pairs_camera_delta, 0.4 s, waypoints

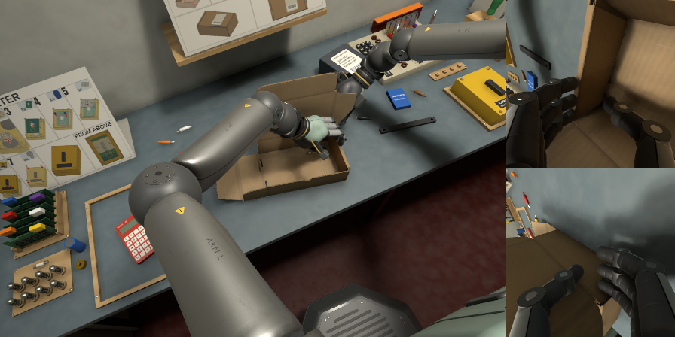R 206 -143 876, -61 66 44, 71 19 68, 16, tips 0 -18 145, 23 16 146, 0 16 146, -23 16 146. L 216 -76 829, 67 16 73, -66 59 47, 30, tips 0 24 145, 23 -24 147, 0 -23 147, -23 -24 147. Base. Camera 763, -11 -51 -85

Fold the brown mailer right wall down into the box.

R: position x=+1 y=+2 z=+1 rotation rx=-0.4 ry=+0.1 rz=-0.2 thumb thumb_x=+0 thumb_y=+0 thumb_z=+0 index index_x=+0 index_y=+0 index_z=+0 middle middle_x=+0 middle_y=+0 middle_z=+0 ring ring_x=+0 ring_y=+0 ring_z=+1 | L: position x=+0 y=+7 z=+9 rotation rx=-1.7 ry=-1.0 rz=+0.4 grip=-4 thumb thumb_x=+0 thumb_y=+0 thumb_z=+0 index index_x=+0 index_y=+2 index_z=+0 middle middle_x=+0 middle_y=+4 middle_z=-1 ring ring_x=+0 ring_y=+12 ring_z=-2 | base forward=+0 left=+0 turn_left=+0.0
